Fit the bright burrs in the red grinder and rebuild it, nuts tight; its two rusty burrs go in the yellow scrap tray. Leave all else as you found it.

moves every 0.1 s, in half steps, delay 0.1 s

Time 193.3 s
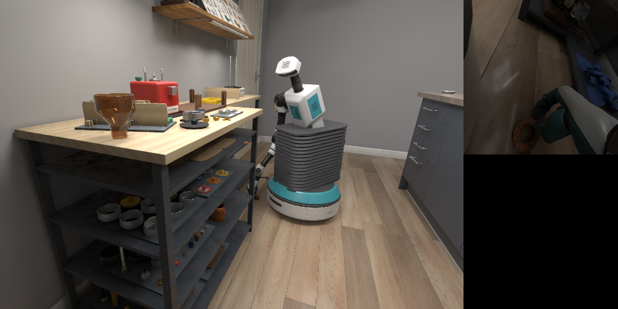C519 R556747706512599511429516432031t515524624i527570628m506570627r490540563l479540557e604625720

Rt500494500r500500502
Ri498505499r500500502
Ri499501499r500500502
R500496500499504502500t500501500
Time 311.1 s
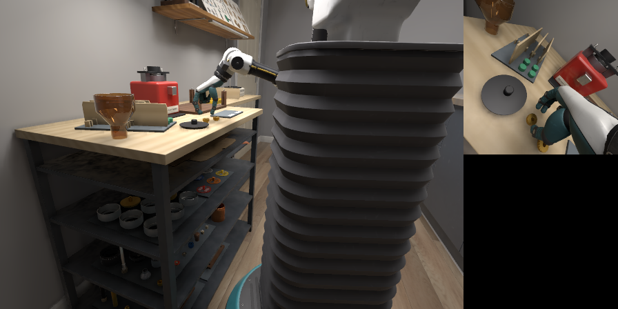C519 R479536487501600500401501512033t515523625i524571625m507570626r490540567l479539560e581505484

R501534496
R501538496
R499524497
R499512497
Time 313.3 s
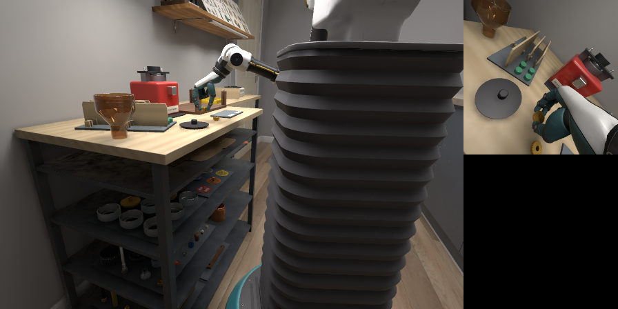C519 R476530490499600501400499510016t515531624i524562625m505563625r490540559l479540554e578503491

R430420557500488500500t502524491i497486495m501488495
R427426560500488500500i497487495m500489495r500501498l500501499
R426430562500486500500t503526490i497486495m499488495l500501499
R423432565500486500500r499501499
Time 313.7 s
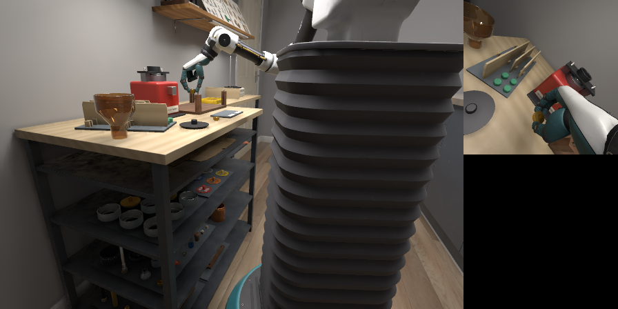C519 R463514501499600501400499502017t515531624i524562625m506563625r490541557l478541552e563491507

R423434565500486500500
R423434565501488503500r499502499
R424434566501488503500
R425434564502488501500
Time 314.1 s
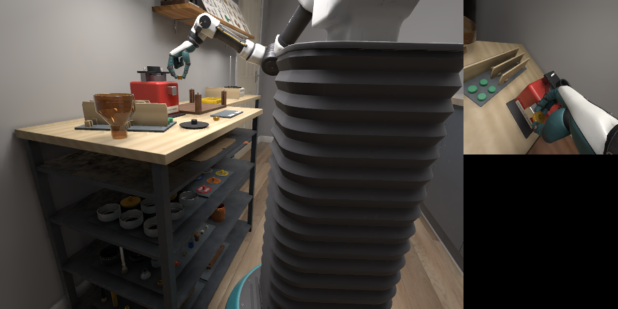C519 R447501515499600500400500492017t515531624i524562625m505563625r490542556l478541551e544484509

R425432564502486501500
R428440561502486501500
R437456556502488501500
R453480540501492503500
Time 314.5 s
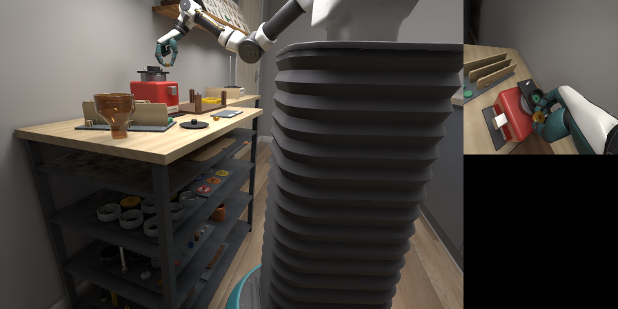C519 R432489528499600500401500483017t515531624i524562625m505563625r490543556l478542551e522473504

R473506522501496503500
R493520508
R500512500
R503502499502500501500
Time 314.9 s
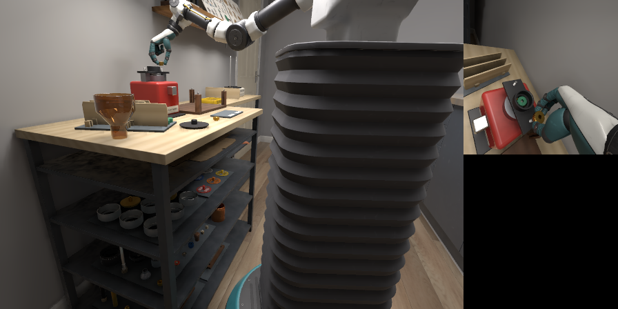C519 R425489534499600500402499479017t515531624i524562625m505563625r490543556l478542551e513464501

hold
Rt502525490
hold
hold
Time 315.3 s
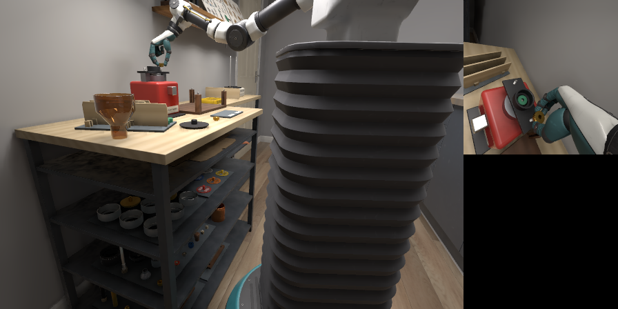C519 R425490534499600500402499479017t515531624i524562625m505563625r490543556l478542551e513465501

R505494498
R508494496
hold
hold
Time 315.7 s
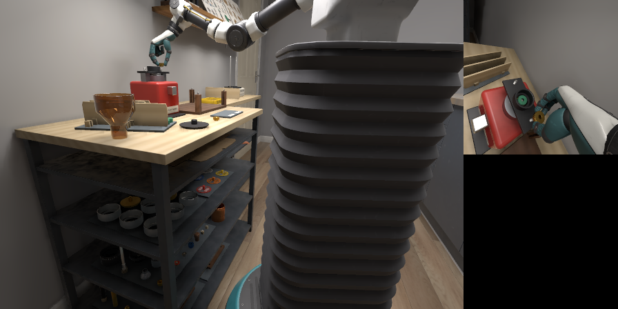C519 R425490534499600500402499479017t515531624i524562625m505563625r490543556l478542551e514465501

hold
R501500496496500499500
R501504496492500497500
R501508496
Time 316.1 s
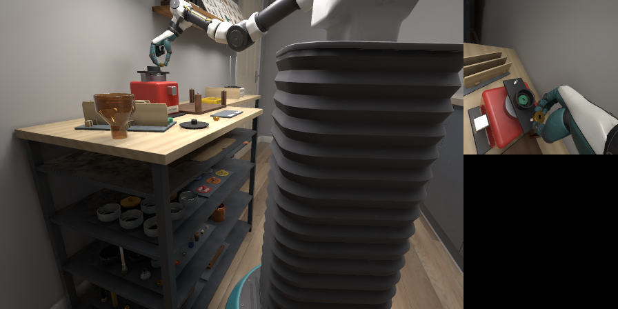C519 R425491534499600499402499479017t515531624i524562625m505563625r490543556l478542551e513465501

R503510497
R503512497
R503512497
R503506497
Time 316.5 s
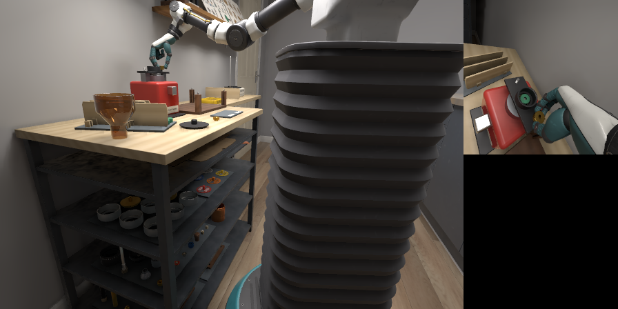C519 R425494534500600497402500479017t514531624i524562625m505563625r490543556l478542551e513465501

hold
R503498497498500499500
hold
R503498497500500500500
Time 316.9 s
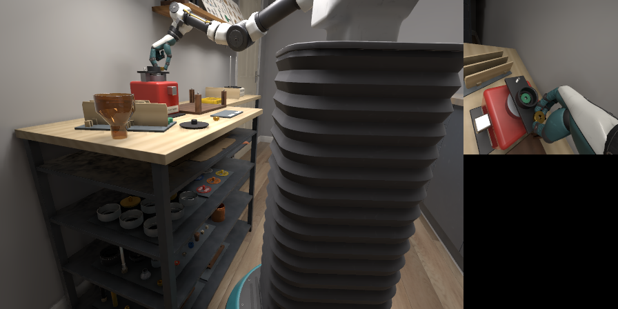C519 R425494534500600496402499479017t514531624i523562625m505563625r490543556l478542551e513465501

R503498497500520500500
R503498497501554498500
R503498497501584496500
R503498497502604494500i498485494
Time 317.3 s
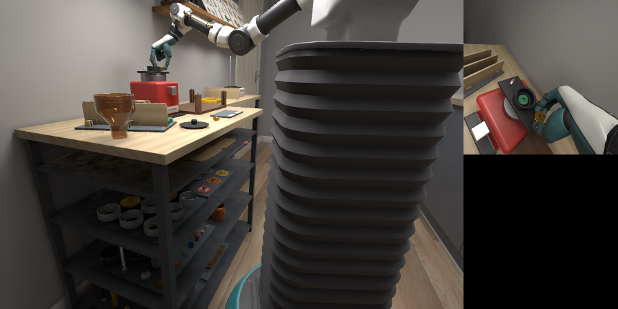C519 R425494534500600496400500501017t514531624i524562625m505563625r490543556l478542551e515468500

R503498497502606494500
R503498497501574496500
hold
hold
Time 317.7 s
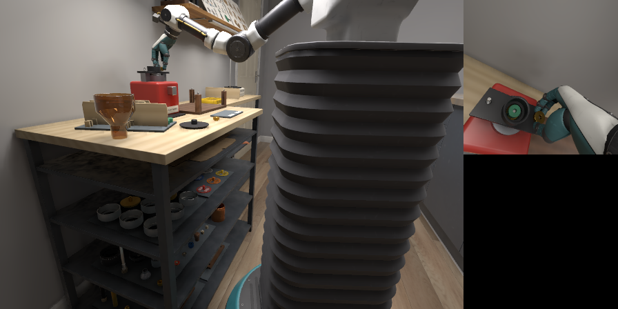C519 R425494534500600497417502556016t513531624i524561625m506563625r490543556l478542551e513475491

Rt504526490m500487494
hold
Rt502514496i498492497m500493497
R505496498t499500500i500499500m499500500
Rt500498500i500502500m500502500
Rt500496500i500503500m500503500
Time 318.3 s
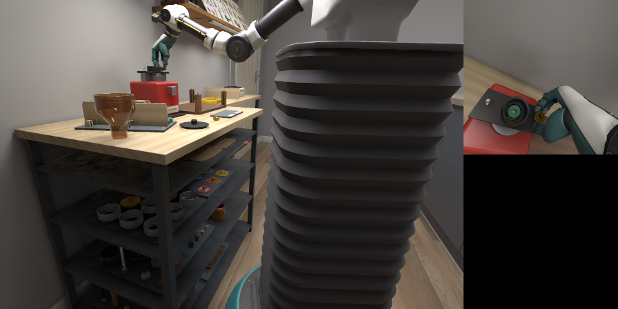C519 R425494534500600497418502557018t513530624i525562625m506564625r490543556l478542551e513475491

hold
Rt500498500
hold
Rm500499500
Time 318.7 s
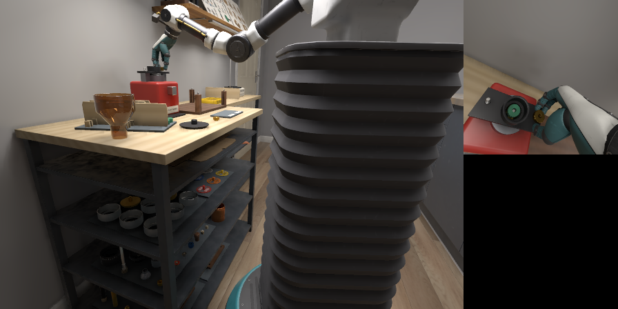C519 R425495534501600497418503557025t513527624i525566625m506567625r490543556l478542551e513475491

R502494511
R501494537
R492494527500498500500
R470496478r500500501
R473496439t501500500i500501500r500498502l500499502
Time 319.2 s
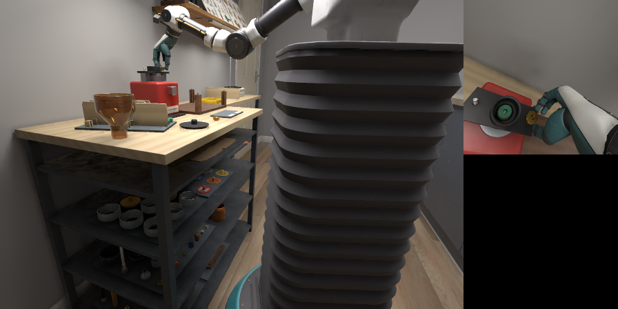C519 R425494539501600497417503556024t513526624i525565625m506566625r490543556l478542551e512472493

R504496431r500498502
R538496471t510508500r500499502
R558498528t503503500i499501500m500501500r500500504l501500502
R543498563t501501500m500496499r500500503
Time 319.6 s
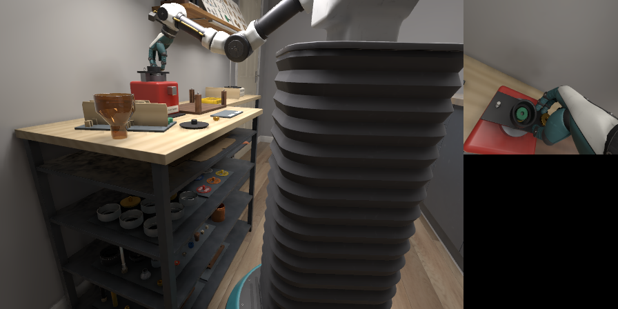C519 R424494529500600497417502556028t514526624i525566625m506571626r490541558l478540553e513477489

R507500562m499490498
R470498523t499499500i498493499l500500501
R447494464m500499500r500500502l500499502
R464496431502500501500t500499500i500499500m500501500r500499503l501498503
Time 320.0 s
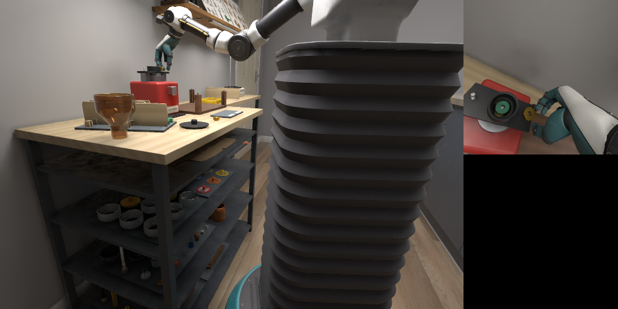C519 R426495540501600496417503556025t515527624i524567625m506566625r490541561l478541554e513473494

R503494433i500501500
R539496474t508507500r500500502l501500502
R558498532t502503500r500500502
R543498563t500501500l500500501
